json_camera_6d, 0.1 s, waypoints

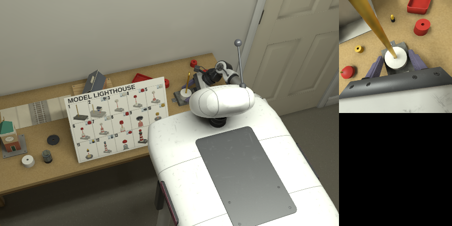R 81 -94 1985, -75 49 44, -17 -79 59, 70. Base. Camera 1548, 7 -60 -79
{"arm": {"position": [0.081, -0.094, 1.985], "rotation": [-0.639, -0.366, -0.677, -0.168, -0.792, 0.587], "gripper": 0.070}, "base": [0.000, 0.000, 0.000]}

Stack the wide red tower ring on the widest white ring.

{"arm": {"position": [0.134, -0.153, 1.973], "rotation": [-0.649, -0.444, -0.618, -0.027, -0.798, 0.602], "gripper": 0.074}, "base": [0.001, 0.000, 0.000]}
